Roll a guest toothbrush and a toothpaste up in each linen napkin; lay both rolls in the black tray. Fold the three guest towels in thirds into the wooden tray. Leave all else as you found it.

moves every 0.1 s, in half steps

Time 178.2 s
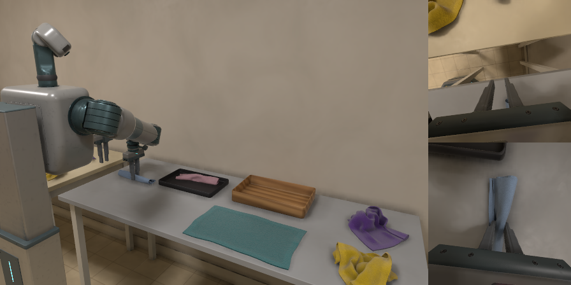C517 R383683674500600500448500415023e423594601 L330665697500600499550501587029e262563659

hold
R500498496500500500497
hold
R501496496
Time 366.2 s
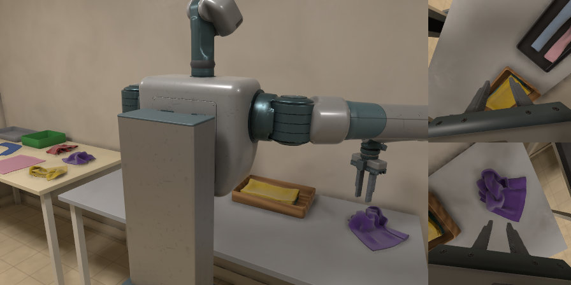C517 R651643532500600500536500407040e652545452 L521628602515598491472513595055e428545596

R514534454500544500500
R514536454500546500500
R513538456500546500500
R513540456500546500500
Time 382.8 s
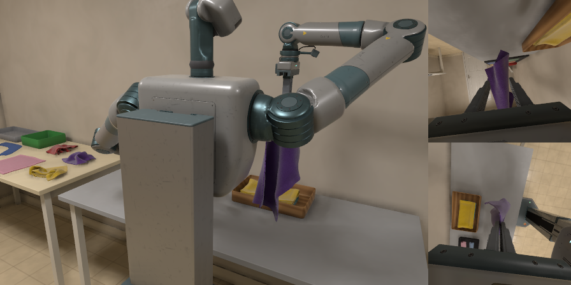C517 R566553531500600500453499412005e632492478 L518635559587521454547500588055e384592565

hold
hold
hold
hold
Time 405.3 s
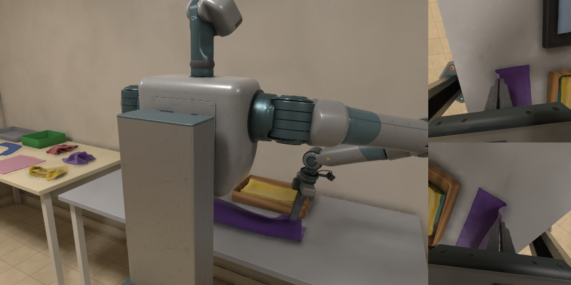C517 R577658518482597514494513401004e649558460 L489658559505600506546492588003e420551594

R473556448501482487500 L472556446506502500500e498578488
R473554448501482487500 L472554446506500500500e488588482
R473552448501482487500 L471554448
R471550448501482487500 L471550448505500498500
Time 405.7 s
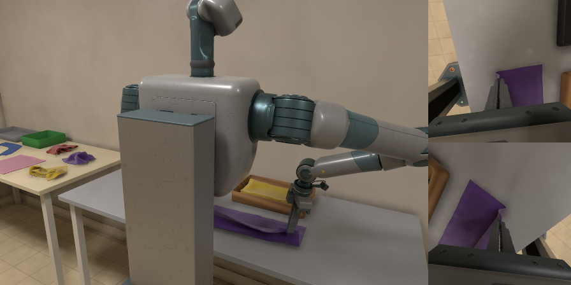C517 R573667510488598513505513401004e647565461 L484667551505599509546490588003e419564592

R473548448500482489500 L471548448505500498500
R471546448498482488500 L472546446505502498500
R470544445498482488500e481542521 L471544443505500498500e480580469
R469542443496482488500 L469542443505500498500e478580463
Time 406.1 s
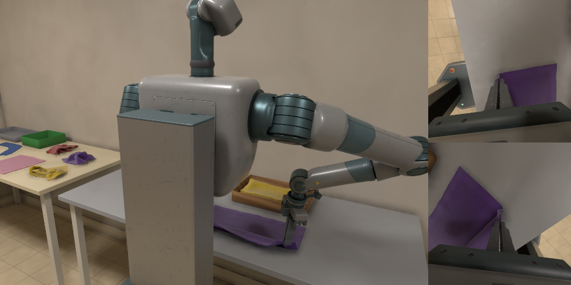C517 R569675502493599511515512402004e645573463 L480675542506599511546487588003e417575588

R470538445496482490500 L469540443505500498500
R475530454497484490500 L472532450
R481524462498488493500 L479524460503500497500
R488514476
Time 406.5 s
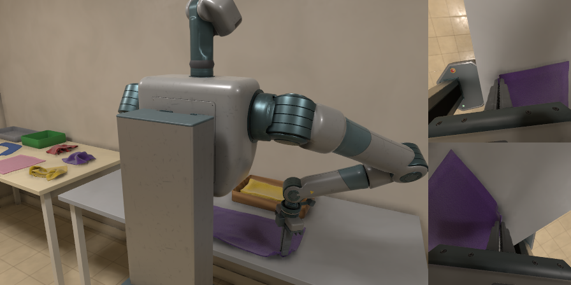C517 R565680495497600509524510403004e641579466 L476680535507599513546485587003e415586583

L494506487
R498500495498498499500
hold
R498498499
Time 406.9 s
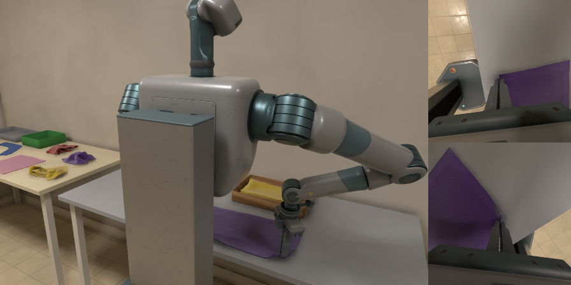C517 R564681494497600508525509403004e641580466 L475681534508599514546484587003e414587582

hold
R498500499502500501516 L499498497500500500518
R499498497 L497496497
R500496496500500500528 L496492494500500500538
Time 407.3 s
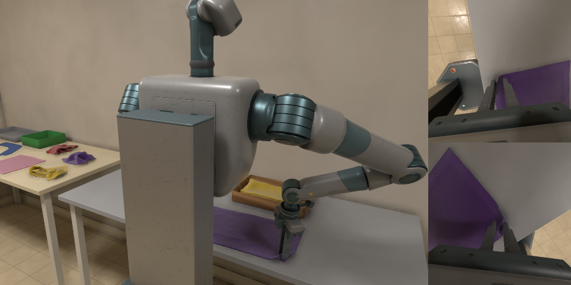C517 R564681494497600509524509403035e641580466 L475680534508599513546485587036e414587582

R500492494 L497490492
R500484494 L495480491499500502500
R501472492 L495466491497500503500
R501458492498500499500 L495452491495500502500
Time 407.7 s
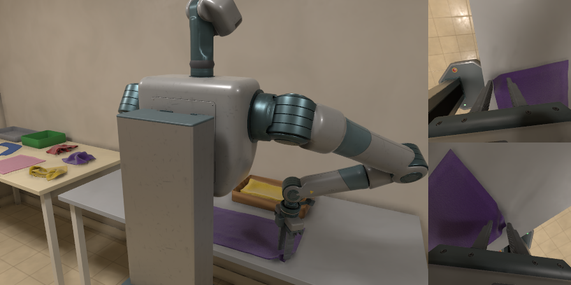C517 R565678493497600509525509403041e641579466 L475677533507599512546486588041e414587582

R499450491496500499500 L495446491494500504500
R497452492494500498500 L497448492491502505500e507462520
R493462495494498498500 L500460500493504506500e511462521
R488472497494496498500 L505470509493510506500e510458523
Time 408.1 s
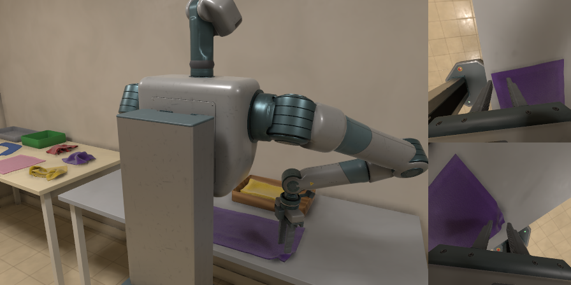C517 R564671492498600506525506403041e642576467 L474669532504600508547490588041e414582585

R480478503496494499500 L510478519494516504500e511454521
R472480506496490499500e479494552 L514482529494524504500
R463482511496488499500e472496564 L517484539494530504500
R455484515494486498500 L520486547494534504500
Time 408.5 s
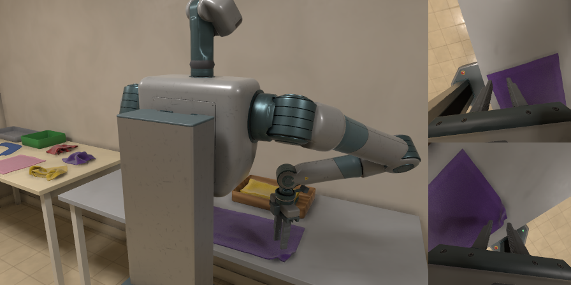C517 R560668493499600504530504405041e640575474 L477667537503600505559495581041e416574588

R450486517494484498500 L525486551496538505500
R447486520496484499500 L525488555496542505500
R444488521496482499500 L529488557496546505500
R442490522496482499500 L528490559496546505500
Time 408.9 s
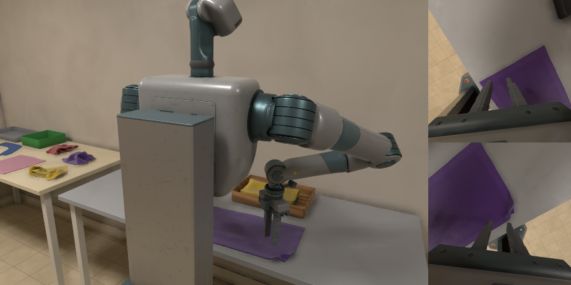C517 R551666497500600501539501408041e633576486 L481665546501600502576498565041e419564592

R440492521496482499500 L529492557497546503500e511460511
R440494521498482499500 L527494556497544501500e504472506
R441494524498482499500 L527494552497544501500e507478505
R444496523500482500500 L525496546500542500500e514472508
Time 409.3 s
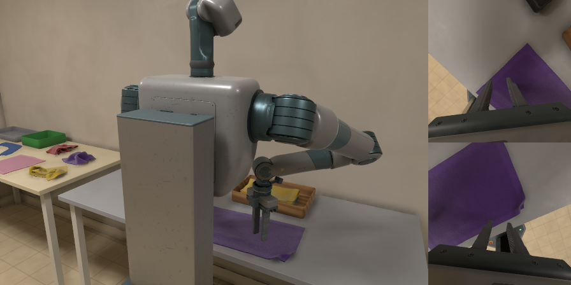C517 R542665501500600499548499412041e625577497 L485664556500600500590500544041e420558593

R444496523500484500500 L524496544500540500500e520470508
R444498521500484500500 L523498539500538500500
R444500523500484500500 L523498539500538500500
R441500524500484500500 L522500537500538500500
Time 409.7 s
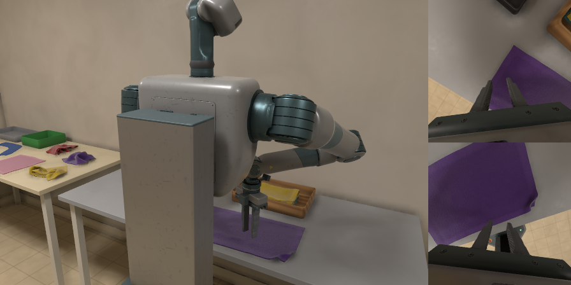C517 R533665505501600499556499417041e616579506 L489664562500600499597500523041e423554595

R438500525500484500500e442500550 L521500539500538500500e511498504
R438500527502482501500e440498549 L522502537500538500500e506506500
R436500526502482501500 L523502535500538500500
R435500528500482500500 L521502534502538501500
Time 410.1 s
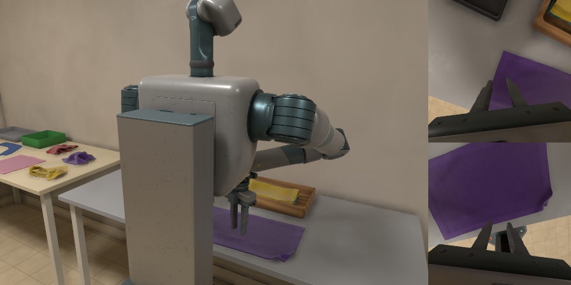C517 R523665509501600499564499423041e606579515 L493665569500600499600500502041e425553595

R434500530500484500500 L522502532502538501500
R433502529500482500500 L521502530502536501500
R433502529502482501500 L521502530500534500500
R430502530501482503500 L519502527501532498500
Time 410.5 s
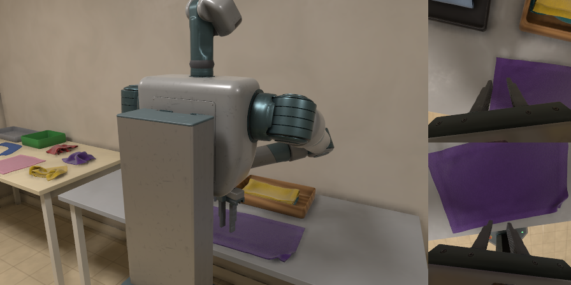C517 R512666515501600499571499430041e594579522 L496666574499600500598501482041e428551596

R430502530499484502500 L518502524501530498500
R427504533500482500500 L515504523500528500500
R421506537500482500500 L515508521500526500500
R412512543502480501500 L513514520500526500500
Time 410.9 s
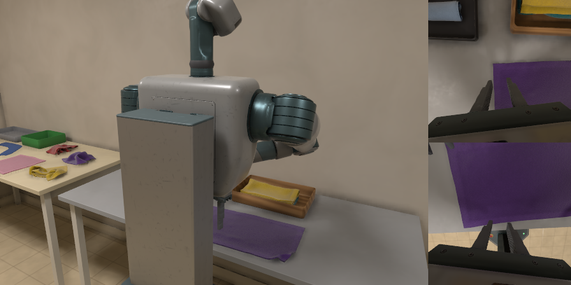C517 R500667520501600499578499437041e583580527 L498667578500600499594500467041e431550596

R403516545502480501500 L514518519502526501500
R400520546502478501500 L512522518502524501500e512524498
R402522547502480501500 L511522515500522500500e503530497
R417520540502482501500 L508520512500518500500e501530496
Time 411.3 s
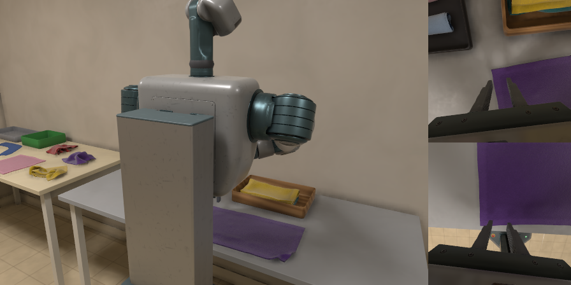C517 R484670528501600499584499446041e567581531 L500670581500600500589500454041e433553596

R436518533501486503500 L508516507500512500500
R458510520 L507510505500508500500
R479506509
hold
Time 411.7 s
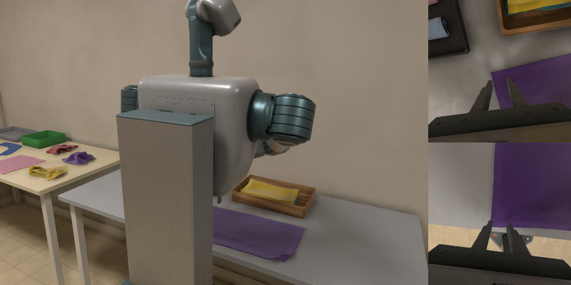C517 R477673532500600499587499450041e558582532 L501672583500600499587500450041e433555596

R498500499
hold
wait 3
R503498497 L501498496
hold
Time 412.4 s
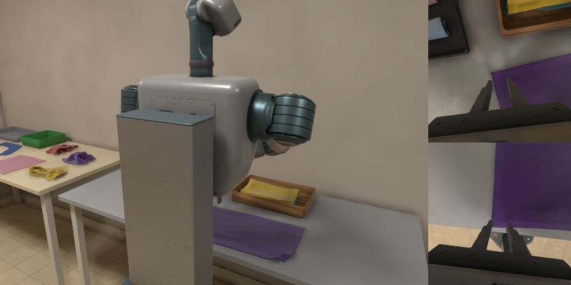C517 R477673532500600500587500450041e558582532 L501672583500600499587500450041e433556595

hold
hold
R501504496500498500500 L501504496
R501512496500496500500 L501512496502498501500
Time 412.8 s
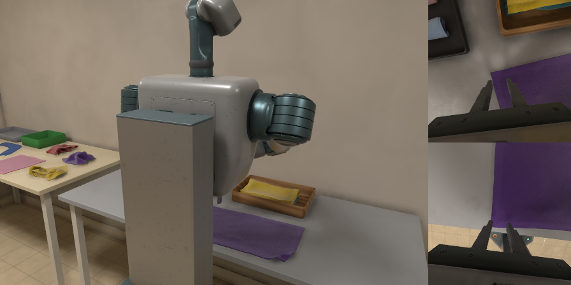C517 R477673532500600500587500451041e558582532 L501673582500600499587500450041e433556595

R500526496500494500500 L501524496502496501500
R499536497500494500500 L501534496500492500500
R499542497500492500500e495534485 L502540494500492500500
R499542497500492500500e498548478 L502542494501492498500
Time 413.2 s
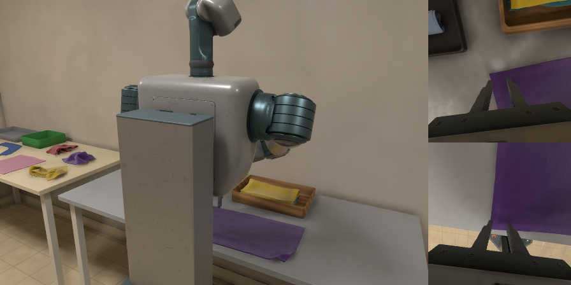C517 R477679532500600499589499454041e557585531 L501678582499600499589500454041e435559595

R500536496500492500500e500546478 L501536496501494498500
R500528494 L501528496500494500500
hold
R499508497
